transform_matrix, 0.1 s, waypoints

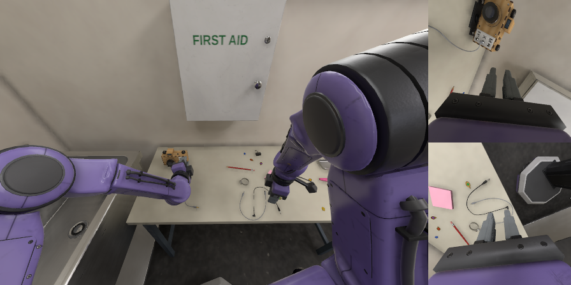R 341 -324 156, 0 -1 -100, -83 56 0, 22. L 608 -18 173, 93 -20 -31, 35 18 92, 18. Base. Head -16 41. Camera 131 -24 686, 73 -21 -65, -28 -96 0
right matrix: -0.559 -0.829 -0.003 0.341 -0.829 0.559 -0.011 -0.324 0.011 -0.003 -1.000 0.156; gripper: 0.022
left matrix: 0.131 0.347 0.929 0.608 0.962 0.183 -0.204 -0.018 -0.241 0.920 -0.310 0.173; gripper: 0.018
base: 0.000 0.000 0.000
head: -0.285 0.713

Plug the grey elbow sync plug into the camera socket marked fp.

right matrix: -0.446 -0.895 0.000 0.347 -0.895 0.446 -0.002 -0.274 0.002 -0.001 -1.000 0.122
left matrix: 0.393 0.250 0.885 0.615 0.912 0.013 -0.409 -0.010 -0.114 0.968 -0.223 0.148
head: -0.294 0.710
